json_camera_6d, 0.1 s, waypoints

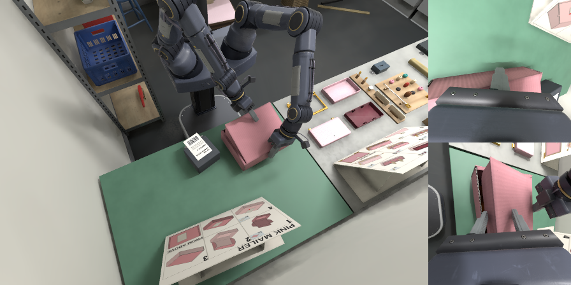R 167 -116 967, 56 58 59, 41 43 -81, 54. L 248 53 944, -30 71 64, -82 15 -55, 0. Base. Camera 1754, -3 -45 -89
{"right": {"position": [0.167, -0.116, 0.967], "rotation": [0.724, -0.689, -0.004, 0.406, 0.432, -0.805], "gripper": 0.054}, "left": {"position": [0.248, 0.053, 0.944], "rotation": [0.492, 0.685, -0.537, -0.818, 0.153, -0.555], "gripper": 0.000}, "base": [0.000, 0.000, 0.000]}

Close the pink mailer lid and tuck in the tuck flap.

{"right": {"position": [0.161, -0.117, 0.991], "rotation": [0.757, -0.651, -0.060, 0.457, 0.593, -0.663], "gripper": 0.053}, "left": {"position": [0.248, 0.054, 0.944], "rotation": [0.486, 0.688, -0.539, -0.821, 0.147, -0.552], "gripper": 0.000}, "base": [0.000, 0.001, 0.000]}
